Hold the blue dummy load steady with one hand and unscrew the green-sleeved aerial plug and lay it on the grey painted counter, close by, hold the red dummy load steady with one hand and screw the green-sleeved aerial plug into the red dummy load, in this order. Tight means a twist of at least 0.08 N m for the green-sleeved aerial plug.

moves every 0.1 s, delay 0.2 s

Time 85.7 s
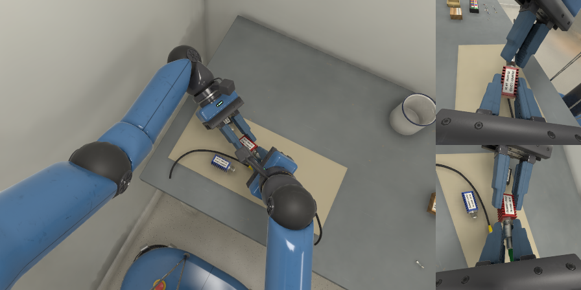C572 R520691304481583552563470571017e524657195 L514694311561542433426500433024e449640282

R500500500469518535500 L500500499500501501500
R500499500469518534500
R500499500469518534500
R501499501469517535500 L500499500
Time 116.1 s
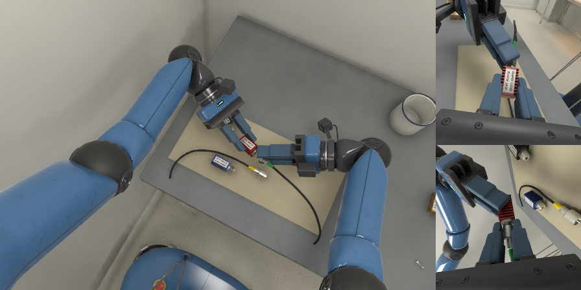C572 R520691305405531509529594480018e546638234 L515694311561542432425500433024e450640282

R500501500502500498500
R500501500506497494500
R499500499511494487500
R499499499519490478500
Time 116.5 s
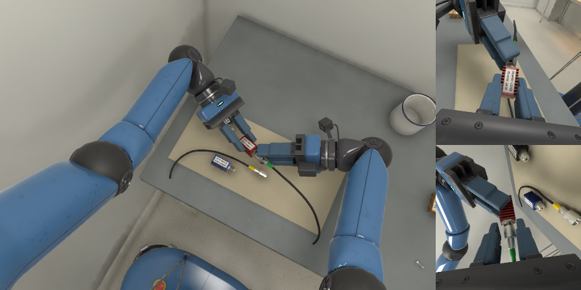C572 R521692305407535509533593485027e546639233 L515694311560542432425500434024e450640282

R499500499525486471500
R499500499528484468500
R499499499530483466500
R499499500531483465500
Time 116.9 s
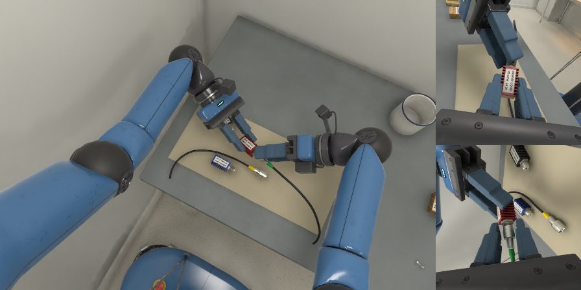C572 R520692305426566511566571524026e537647223 L515694311560542432425500434024e450640282

R500499501532483465500
R500499500532483465500
R499500500531483465500
R500500500531483465500
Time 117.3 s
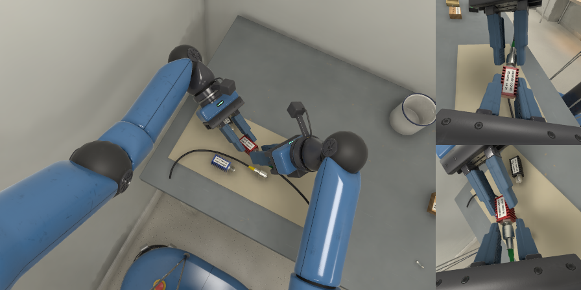C572 R520691305463586534577508564026e528654207 L515694311560542432425500434024e450640282

R500500500531483465500
R500500499531483465500
R500500499531483465500
R500500500531484466500
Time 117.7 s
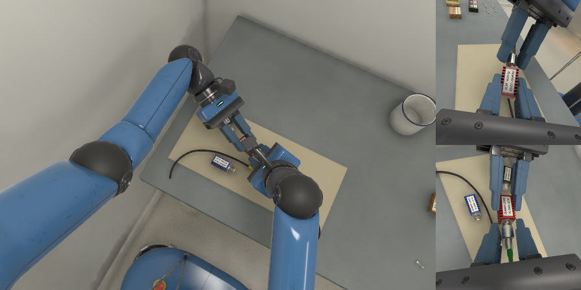C572 R520691305491577563550448570026e523658186 L514694311560542432425500434024e450640282

R500501500528485470500
R499501499520489478500
R500501499513493487500
R500501500506497494500
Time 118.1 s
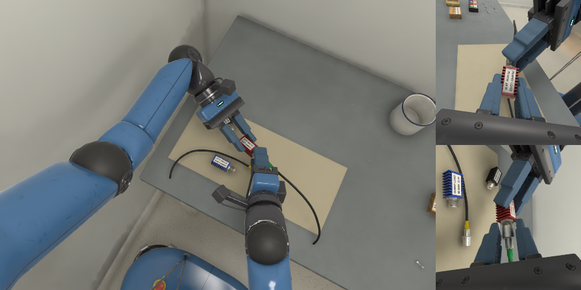C572 R520691305503544590500410545026e523658172 L515694311560542432425500433024e450640282

hold
R500500500500500500500
hold
hold
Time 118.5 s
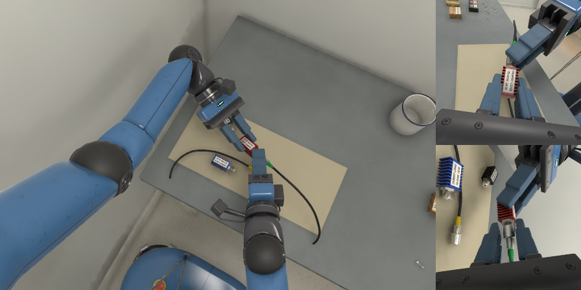C572 R520691305502537593490408537026e523658171 L515694311560542432425500433024e450640282

R500500500500500500474
hold
hold
hold
hold
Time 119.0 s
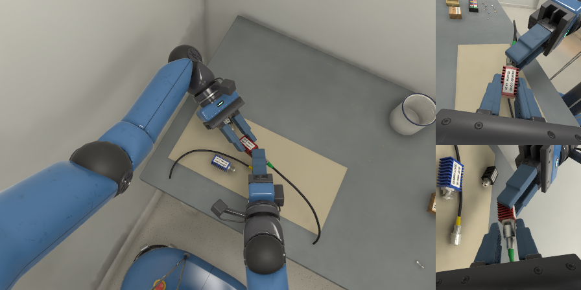C572 R520691305502537593490408537023e523658171 L515694311560542432425500433024e450640282

hold
R500500500499501502500
R500500500494503507500
R500500500488507514500
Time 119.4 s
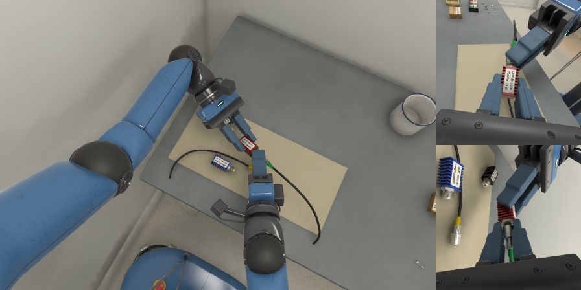C572 R520691305502537593492408537017e523658171 L515694311560542432425500433024e450640282

R501500501480511523500
R501500501474515530500
R500500501470517533500
R500500501469517535500
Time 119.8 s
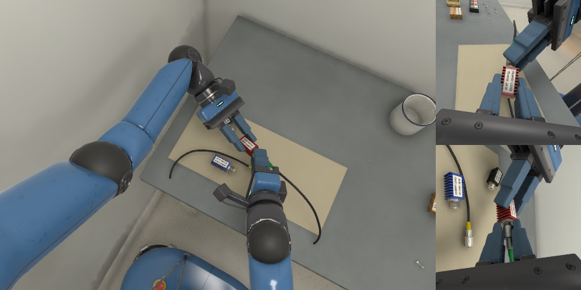C572 R520691305499563578527425561017e523659179 L515694311561542433426500433024e449640282

R500500501469518535500
R501500500469518535500
R501500500469518535500
R501500500469518535500
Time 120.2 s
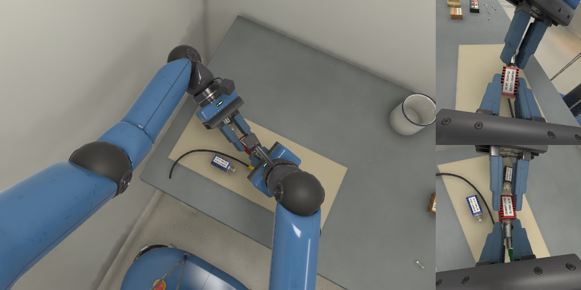C572 R520691305470586540573493568017e525656201 L515694311561542433426500433024e449640282

R500500500468518535500
R500500500468518535500
R501499500468518535500
R501499501469518534500
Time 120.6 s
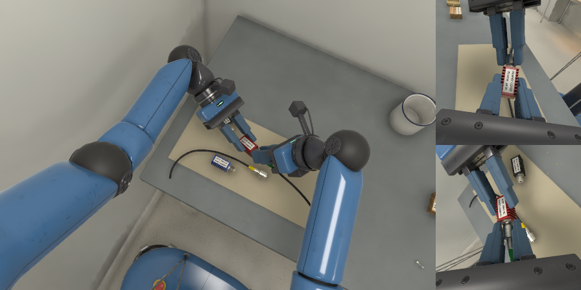C572 R520692305432572513571561535017e534649219 L515694311560542432425500433024e449640282

R501499500471517532500
R500500500474515528500
R499500499480511520500
R499500499488506512500
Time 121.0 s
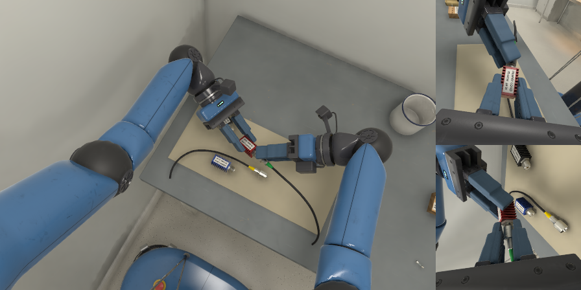C572 R521691305408538509537592489018e544641230 L514694310560542432425500434024e450640282

R499500499494503506500
hold
hold
R498501499500500500517
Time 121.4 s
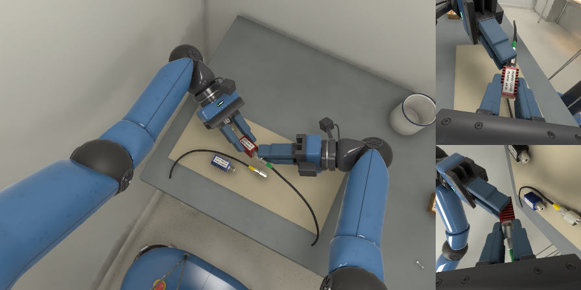C572 R521691305406531510529594480017e547638233 L514694310559542431424500434024e450639283

hold
hold
hold
hold
hold
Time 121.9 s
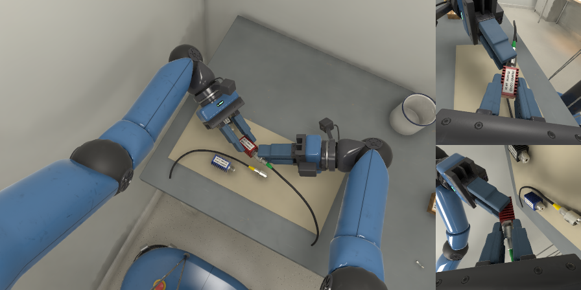C572 R520691305405531510528594480034e546638233 L515694311560542432425500434024e450640282

hold
hold
R506498501
R513496503
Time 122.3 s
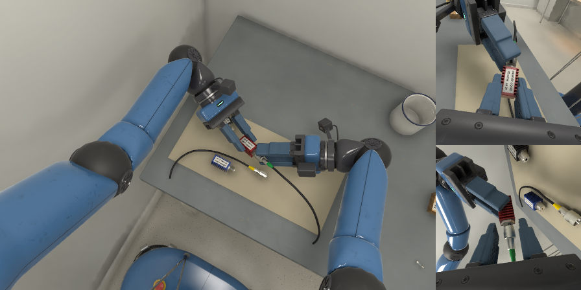C572 R520691305406531510529594480034e546638233 L515694311560542432425500433024e450640282

R523491504
R529486505
R530481505
R525478503 L501500500
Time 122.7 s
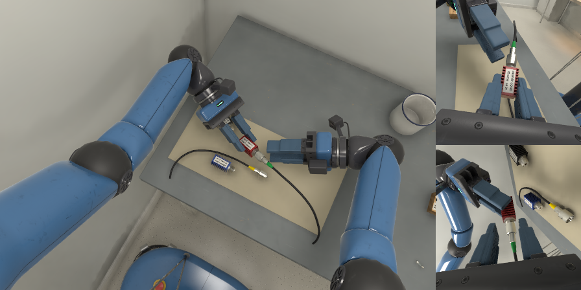C572 R529688307406531511529594480034e552632238 L515694311560542432425500433024e449640282

R517483501 L504503504503498503500
R509489500 L509508508507497507500
R504495500 L516516514513495513500
L521523520517492516500
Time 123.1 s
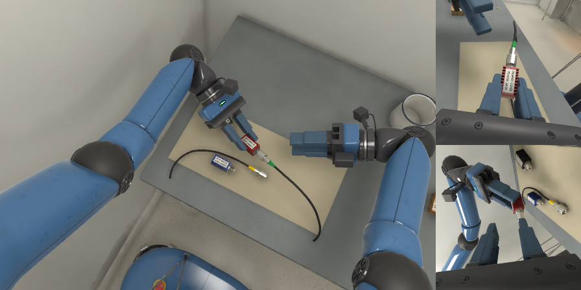C572 R538680308406531510529594480034e556629239 L517697313559552438427499431024e451640282

L517526517514494513500
L510527510508496507500
L504526504503498503500
L500522501
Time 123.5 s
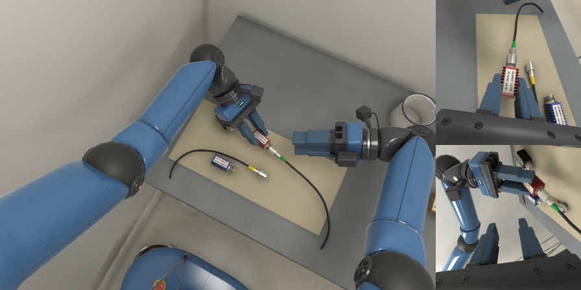C572 R538680308406531510529594480034e557629239 L524707319553570452433500426024e456638282

R499499499 L499515501
L499509500
L500504500
hold
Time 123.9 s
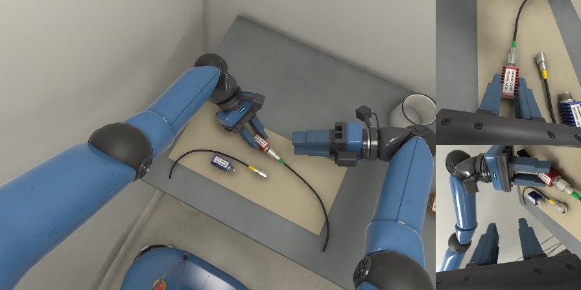C572 R538680308406531510529594480034e556629239 L524715320553570452433500426024e459632288

hold
hold
L500501499500500501514
hold
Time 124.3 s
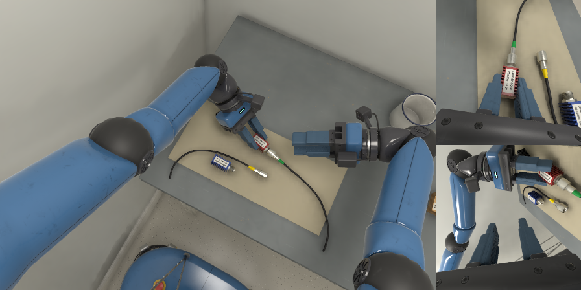C572 R538680308406531510529594480034e556629239 L524715320553570452433500426024e460631289

hold
hold
L500498500
L498492502
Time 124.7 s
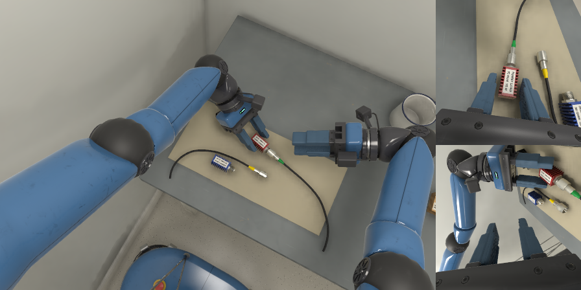C572 R538680308406531510529594480034e557629239 L524715319552571452433499426038e460631288

L496485504
L492472507
L489461509
L488459509
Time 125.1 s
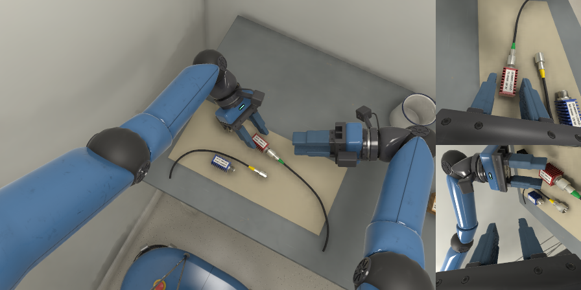C572 R538680308406531510529594480034e557629239 L522708321552571453433500426038e456636284

L490464508
L493474506
L496484504
L498492501
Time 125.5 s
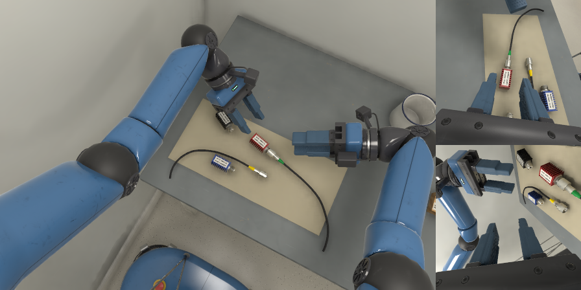C572 R538680308406531510529594480034e557629239 L518693325552571453433500426038e452640282

L500497500
hold
hold
hold
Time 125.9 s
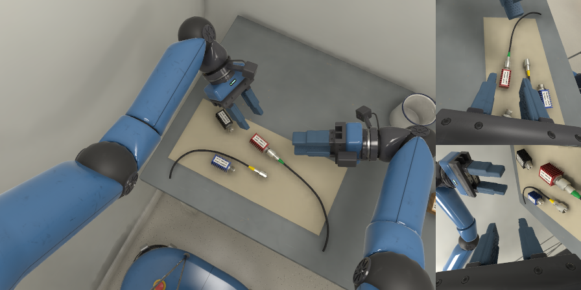C572 R538680308406531510529594480034e557629239 L517691325552571453433499426038e452639282

hold
hold
hold
hold
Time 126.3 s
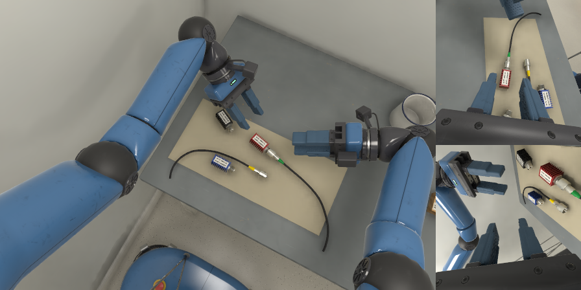C572 R538680308406531510529594480034e557629239 L517691325552571452433499426038e452639282

hold
hold
hold
hold
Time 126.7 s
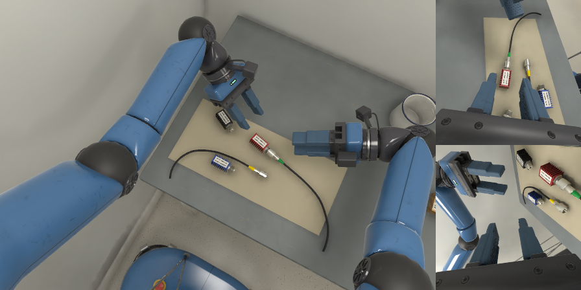C572 R538680308406531510529594480034e557629239 L517691325552571452433499426038e452639282

done
